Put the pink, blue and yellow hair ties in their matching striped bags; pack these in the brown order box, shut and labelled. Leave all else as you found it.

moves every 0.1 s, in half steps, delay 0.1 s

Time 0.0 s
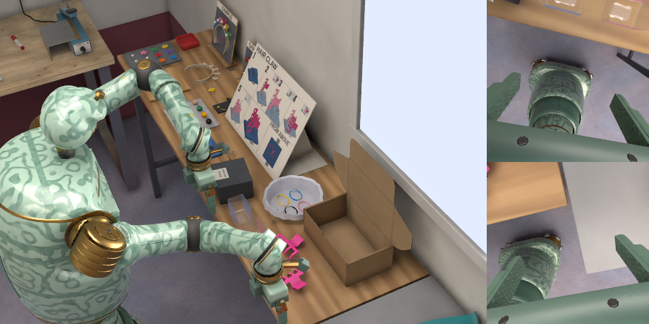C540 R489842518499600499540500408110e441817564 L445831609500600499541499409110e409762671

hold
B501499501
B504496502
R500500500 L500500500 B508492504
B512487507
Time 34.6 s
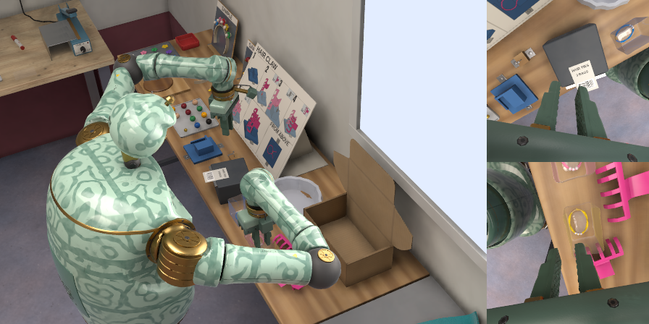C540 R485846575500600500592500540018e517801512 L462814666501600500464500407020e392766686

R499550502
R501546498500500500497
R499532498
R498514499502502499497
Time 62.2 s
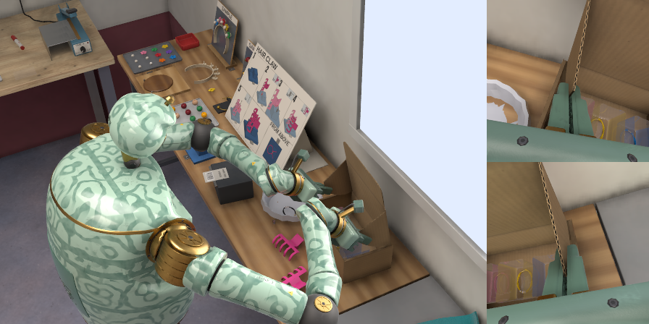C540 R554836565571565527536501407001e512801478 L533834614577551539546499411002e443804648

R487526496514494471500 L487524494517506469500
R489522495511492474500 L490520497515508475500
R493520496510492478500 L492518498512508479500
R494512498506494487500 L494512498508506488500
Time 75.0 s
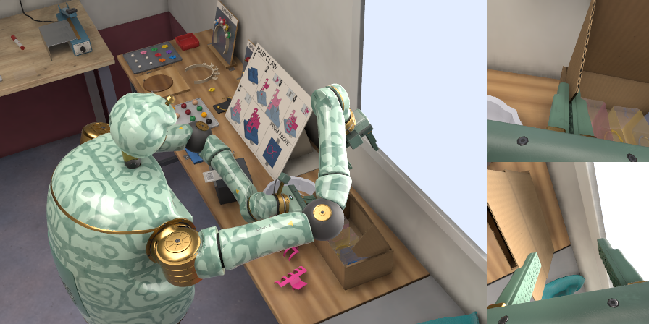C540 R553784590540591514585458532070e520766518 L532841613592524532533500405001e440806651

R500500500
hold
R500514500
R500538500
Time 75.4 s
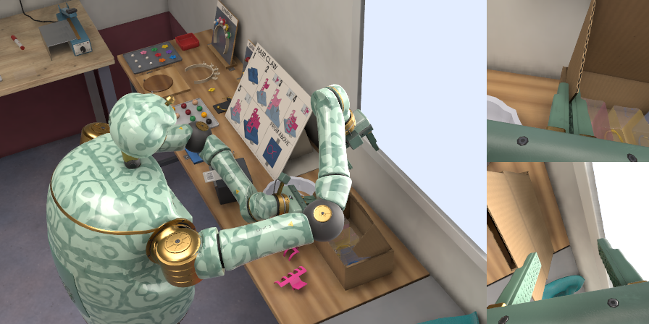C540 R553785590540590515585457531070e520766518 L532841613592524532533500405001e440806651

R498554499
R490558497501498502500
R477550492
R465540486e503528474
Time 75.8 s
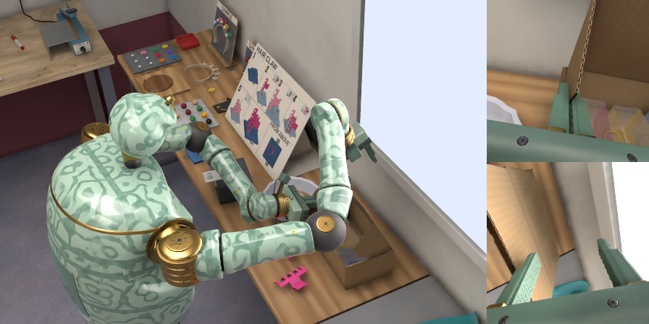C540 R551796589540591515585458532070e521774515 L532841613592524532533500405001e440806651

R457538484e503524476
R459542484496500505500e501522482
R468552487495500511500
R479558492493500517500
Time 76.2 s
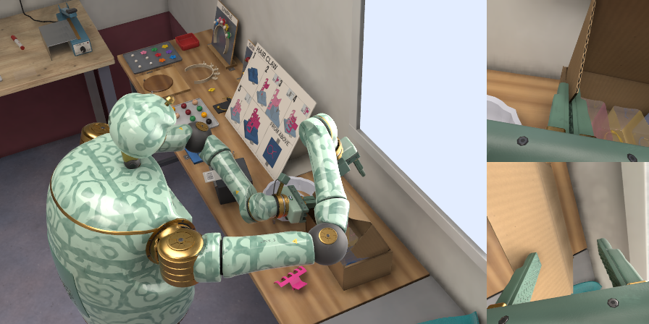C540 R543805587537592514586461532070e521778511 L531841613592524532532500405001e440806651

R488564497492500523500
R498566501490500526500
R507562504490500528500
R517556507489500526500
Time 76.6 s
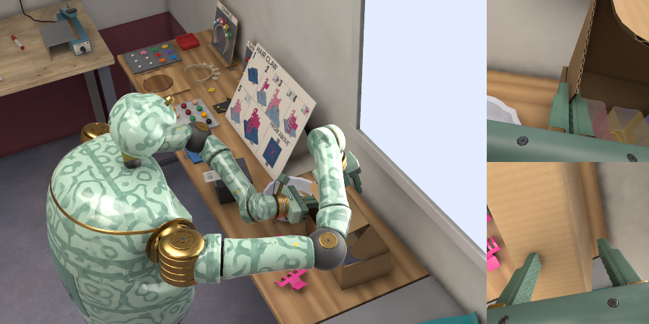C540 R543818587520598508592478534070e521784514 L531841613592523531532500405001e440806651

R523550508493500519500
R528546510497500512500
R524534509
R513518506
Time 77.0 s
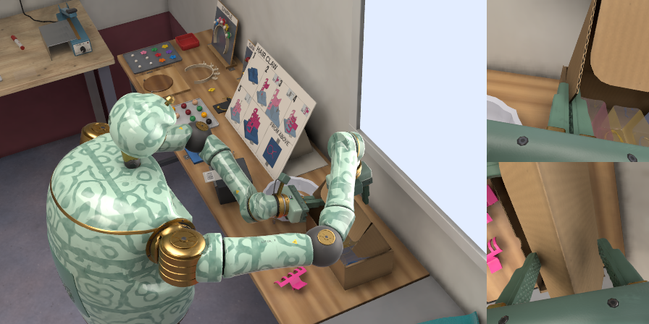C540 R548828588509599504593490535070e519788520 L532841613592524532533500405001e440806651

R504502501501500498500
hold
R500498500501500498469
hold
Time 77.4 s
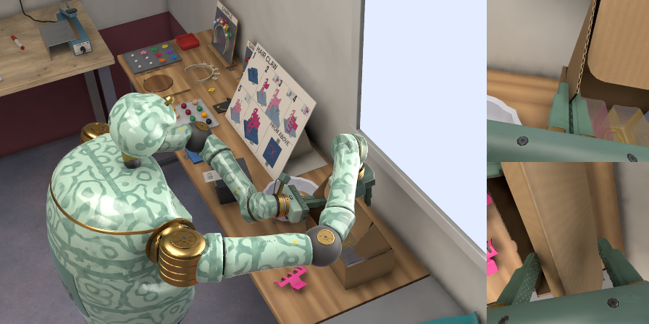C540 R549828589510599504593489535066e519788520 L532841613592524532533500406001e440806651

hold
R498498499500500500500
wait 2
L498500499498500499523
hold
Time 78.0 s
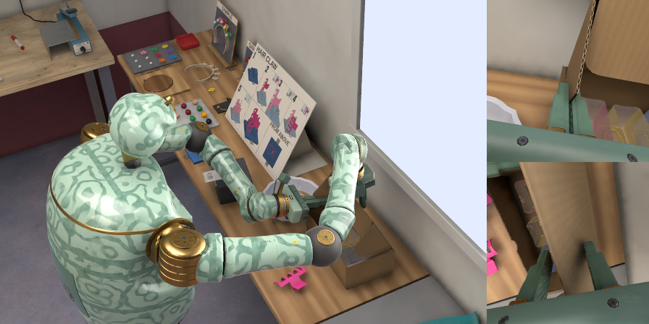C540 R549829589510599504593489535040e519788520 L532841613592524532533500406001e440806651

hold
hold
L492496498
L460488487e490506512
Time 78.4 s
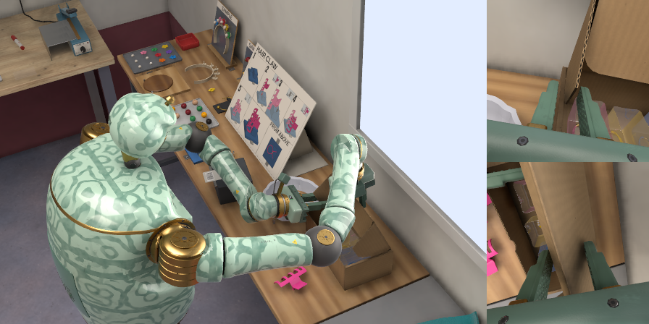C540 R549828589510599504593489535040e519788520 L531841613592524532533500406024e440806651

L424480474e478516521
L404476473e467528522
R498500499501500498500 L402472481504500499497e462530523
R494504498503498490500 L407472507521506498500e458508538
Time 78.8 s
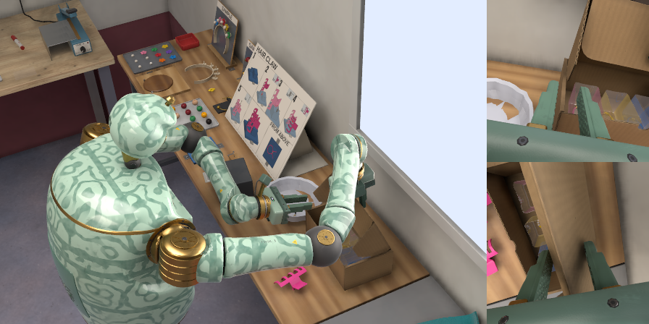C540 R549828589510599504593489535040e519788520 L513837609592524532532500405023e433810656

R491508495507498483500 L412474533542514499500e455480558
R487512494507500481500 L413474557554520499500e446452574
R487514494507500481500 L414474569559520498500e440434579
R488514497507500481500 L414474576561520496500e435420577
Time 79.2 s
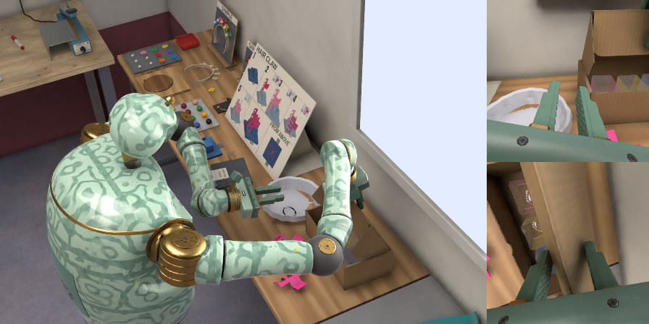C540 R547830588523597509590475535040e520792514 L495832618596513526521532408021e423802670

R488514497507500481500 L414474578563520497500e420422571
R489516495507500481500 L416476576563522499500e394432566
R489518495507500481500 L415476574561522498500e369438559
R489518495508500479500 L412476575561522496500e346438546
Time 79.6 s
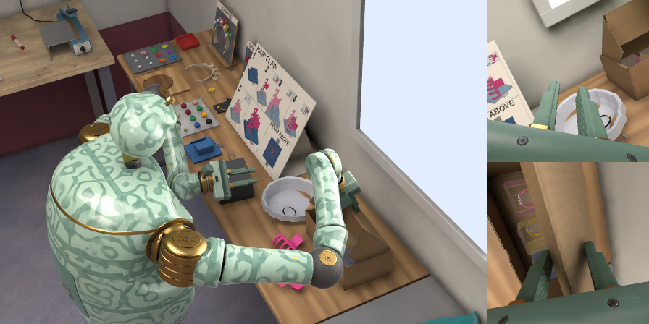C540 R545833587537592514586460533040e519796509 L478827634599503514508569428021e402787684

R489518495508500479500 L413476573561522496500e308452527
R487524494510500474500 L412478569561522496500e271476496
R487528494510500472507 L411484566561522496500e260494459
R485522494506500485500 L411500558559520498500
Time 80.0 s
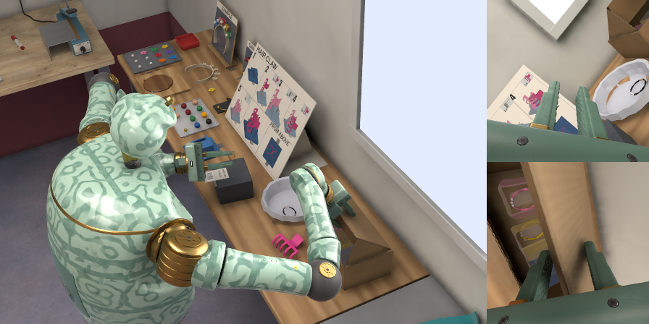C540 R542837586553582521577443529047e517802504 L460822648600497498502593463021e358781684

R485516494498500506507 L413520550552518500500e349506432
R487512494493500519500 L414542538539512501500e412496452
R489508495491500524508 L415560528527510501500e462486479
R487508494489500526500 L418572518521510500500e498490501
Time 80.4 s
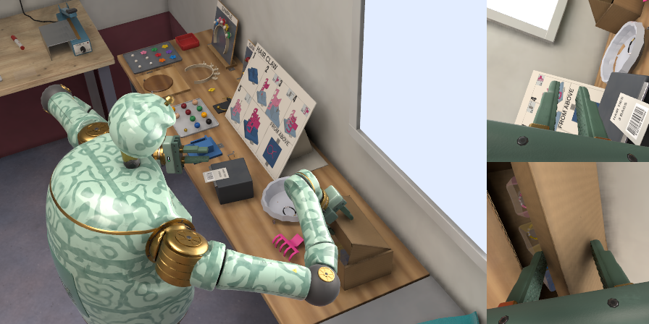C540 R539840585546587518581451531063e517802504 L442830657599500488499600492021e336780673

R485504494487500530509 L424572512519508499500e515498513
R483504493486500534500 L453546505
R483502493486500535507 L484516500505502497500
R485504494486500535500 L499500498501502498500
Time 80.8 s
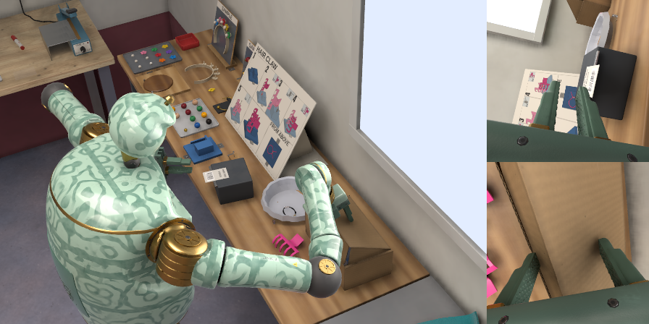C540 R536840584525596510590473534079e518798508 L431840659599500485500600501021e338779675

R489506495489500532500 L501500498
R489510495489500530500
R491516495490500526500
R492522498493500517500
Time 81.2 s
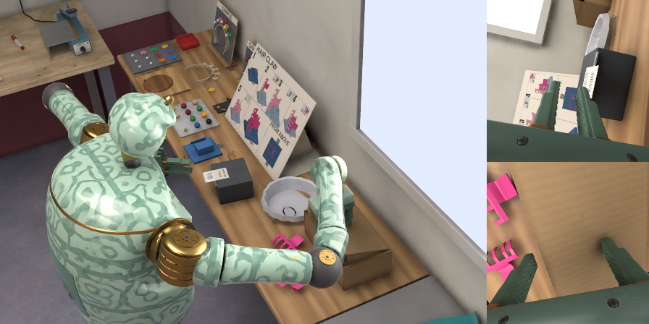C540 R534842583503600502593496536079e519796512 L432841659599500484500600500021e339779675

R496524499
R498522499
R499518498
R499512498
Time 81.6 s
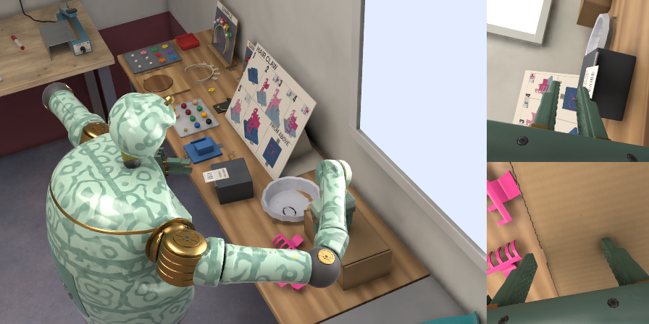C540 R533847583501600501593499536079e518798513 L432840659599500484500600500021e339779675

R498502499
R501480498
R503454497
R514440494e508470500
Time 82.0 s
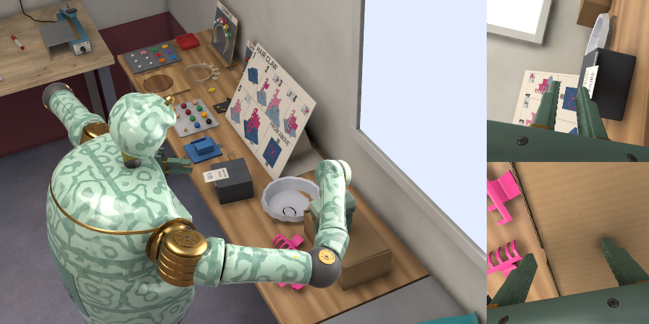C540 R534843583501600501593499536079e519795512 L432841659599500484500600500021e339779675

R529444487500500500460
R550452479499500502460
R566456471500500500460
R576456467500500500461
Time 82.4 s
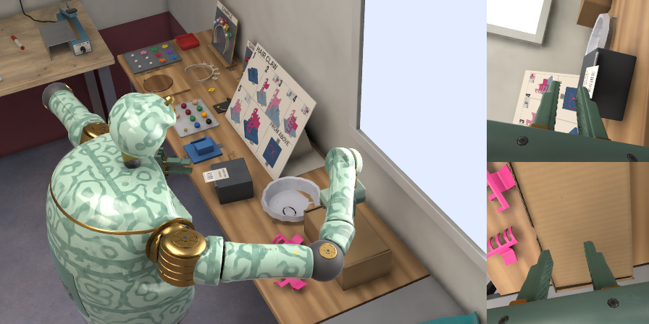C540 R543832579500600501593500536025e520790511 L432840659599500484500600500021e339779675

R572460466
R546474478
R517490492
hold
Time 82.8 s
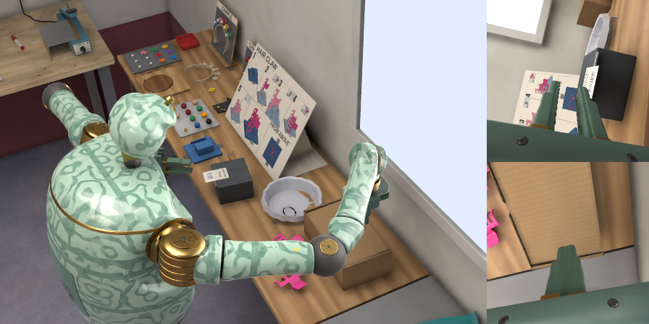C540 R553827574500600501593500536000e521786511 L432840659599500484500600500021e339779675

hold
L510528501
L523552500500500500496
L536550498e559540527
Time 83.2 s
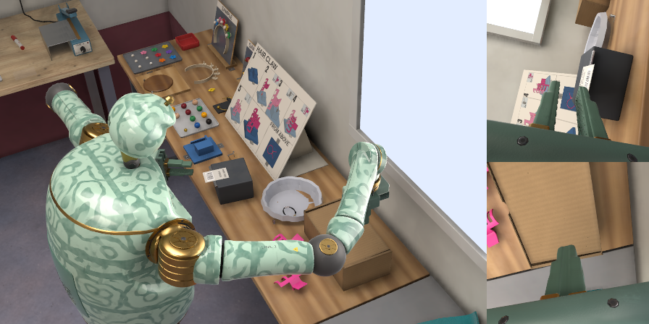C540 R553827574500600501593500536000e521786511 L434846659599500484500600500021e345783678

L541532495e539534515
L542516491
L542504491500500500496
L531500494
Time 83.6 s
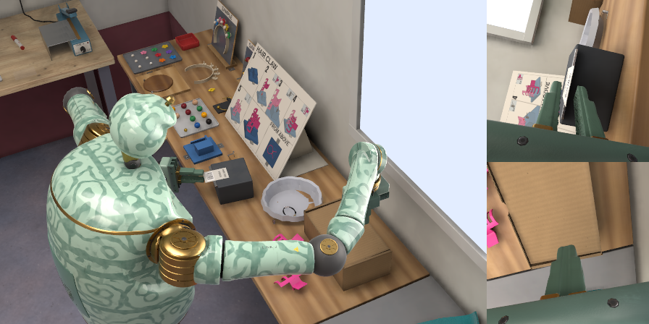C540 R553827574500600501593500536000e521786511 L443850658599500484500600500013e352789681

L517498499500500500496
L504498499
L501498498500500500497
L498500499
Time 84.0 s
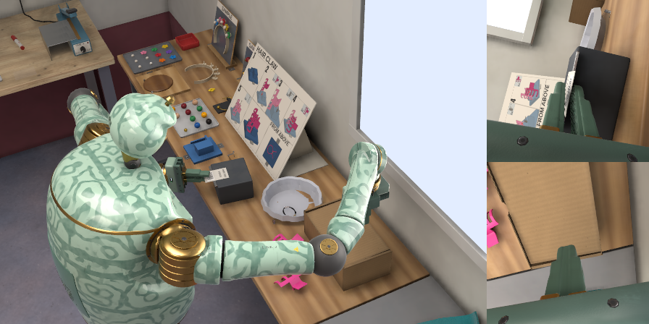C540 R553827574500600501593500536000e521786511 L445850657599500484500600500002e354790681

L498500499500500500497
hold
hold
L489474495
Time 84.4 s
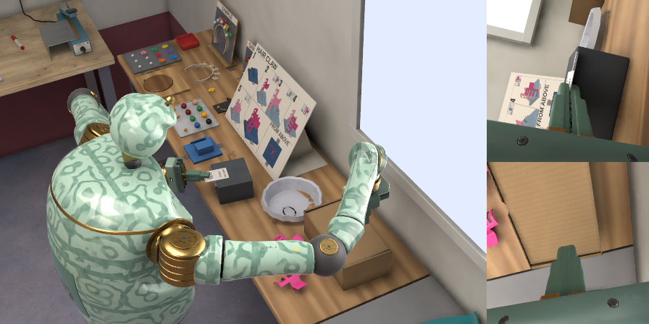C540 R553827574500600501593500536000e521786511 L445850657599500484500600500000e354790681

L482446491
L494426484501498502500
L517422476499498504500
L540426470498498506500
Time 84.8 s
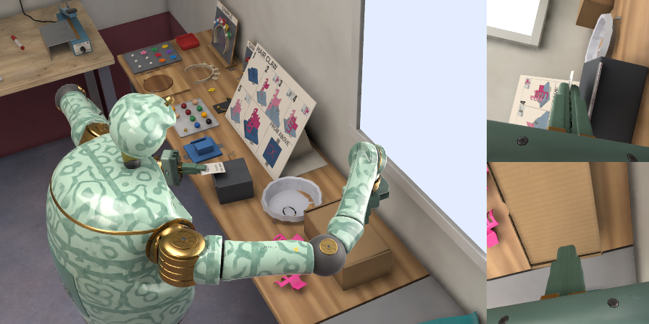C540 R553827574500600501593500536000e521786511 L444837654599501485498600500000e344782678

L554436463498496508500
L570458451498496508500
L581476440495496509500
L591492436497496510500
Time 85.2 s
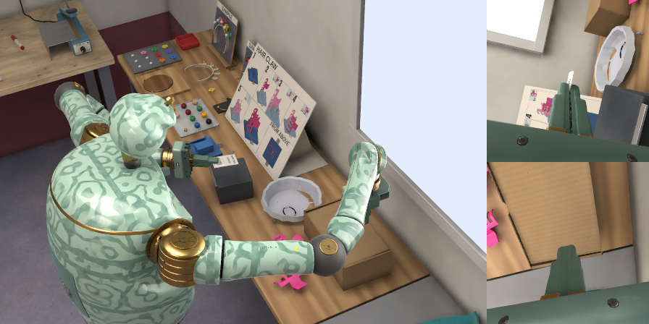C540 R553827574500600500593500536000e521786511 L458827645599507488493600497000e351785681

L591502434497496510500e620548530
L591506434497496510500
L592506432499496512500
L591506434499496512500
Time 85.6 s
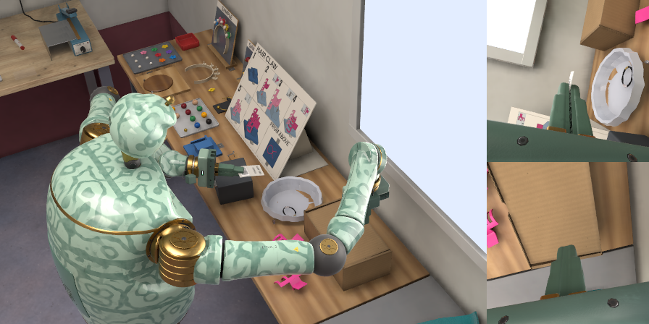C540 R553827574500600500593500536000e521786511 L478828631599513489486599495000e376794685

L593506435499496510500e639530485
L593504435497494510500e639524473
L593504435497494510500e631520462
L591504436497494510500e621516453
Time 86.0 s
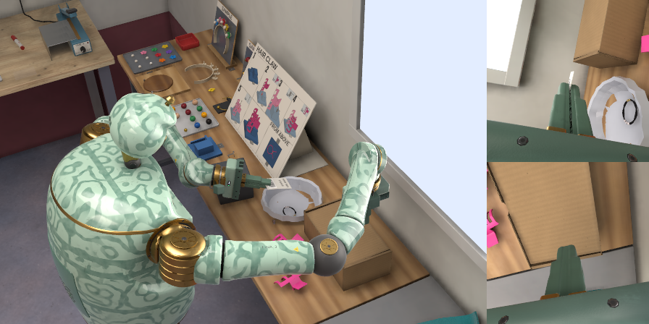C540 R553827574500600500593500536000e521786511 L497829617598520492479597493000e404800680

L593504437497494510500e613510447
L593502437497494510500
L593502437497496510500
L593502435497496510500e593498428
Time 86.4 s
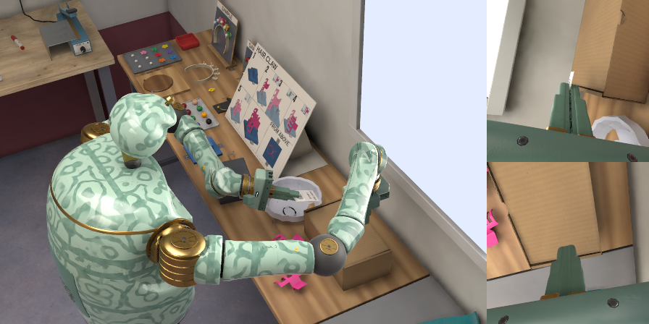C540 R553827574500600500593500536000e521786511 L516830603596527494472596490000e426802668

L593504435497494510500e589492421
L593502437497494510500e580488416
L587502441498496508500e569486418
L554500463498496506500e542492445
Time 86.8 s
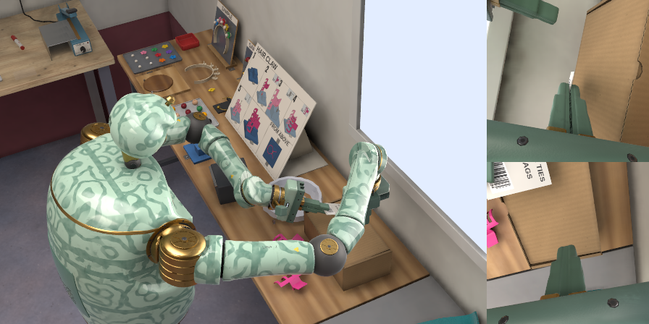C540 R553827574500600500593500536000e521786511 L535830589594534495466593487000e443800651

L520500489
L503498503
hold
hold
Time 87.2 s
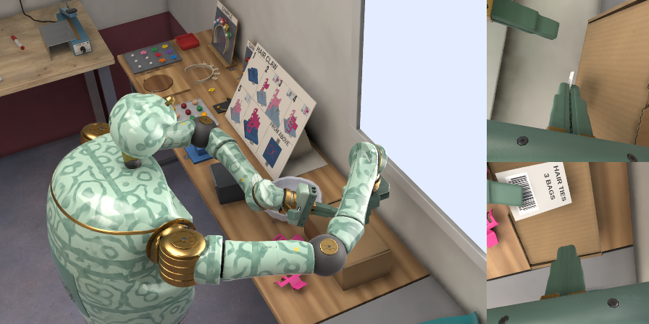C540 R553827574500600500593500536000e521786511 L538830588594535496465593486000e445799648

hold
hold
L499500502
L500500500
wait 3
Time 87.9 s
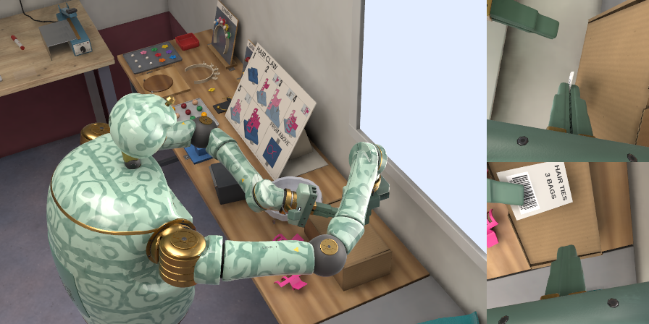C540 R553827574500600501593500536000e521786511 L538831588594535497465593486000e445799648

R490514528 L501528488
R484528556 L502554478500502500500
R480536571498500499500 L501558482
R481536567 L500542494
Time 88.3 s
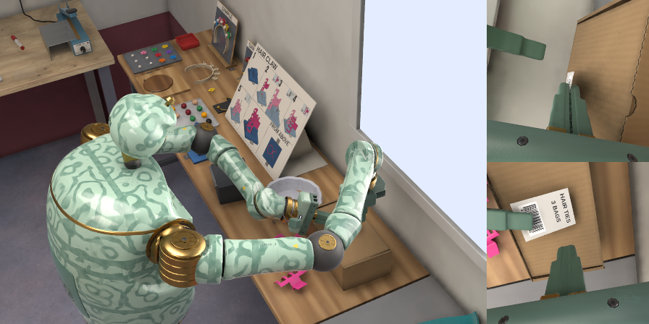C540 R551832583500600500593500536000e519788520 L539839585594535496465593486000e445805645

R483542551 L499520498
R488546534 L498506499
R493548517
R496546507
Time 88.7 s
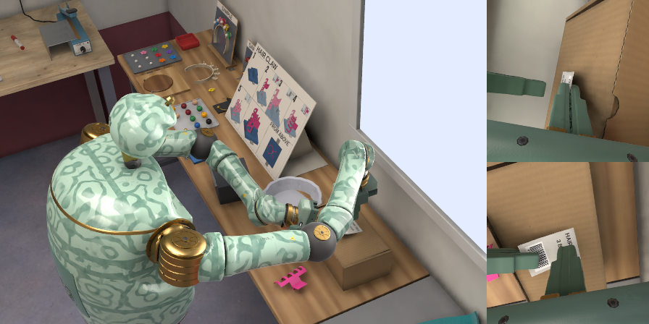C540 R548841592500600499593500536000e517793527 L538842585594535496465593486000e444806644

R500536500 L498498499
R501526498
R500514500
hold
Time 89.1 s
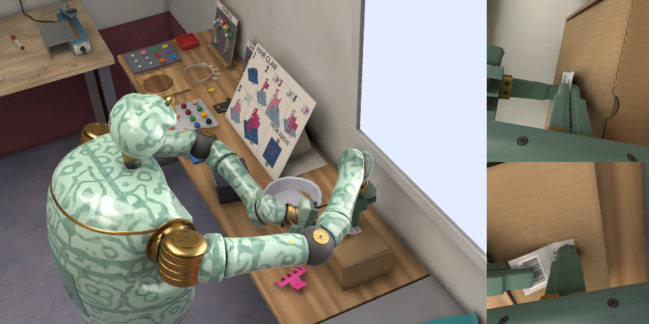C540 R548846592500600500593500536000e516796528 L538842585594535496465593486000e444806644

hold
L498492499502500501512
L494488498
L477486500e494494513
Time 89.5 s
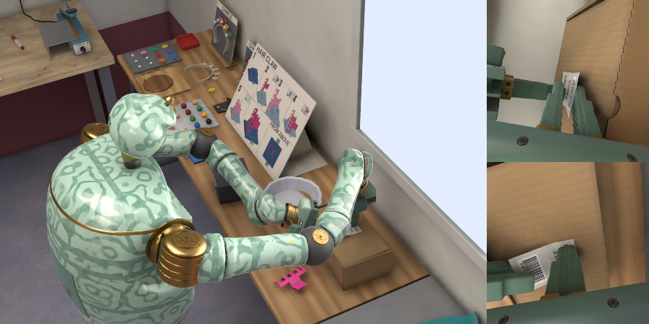C540 R548846592500600500593500536000e516796528 L539841585594535496465593487012e445806644

L454486500e485500525
L445486511e478502535
L448486521500500500538e474500540
L456476539e469490550
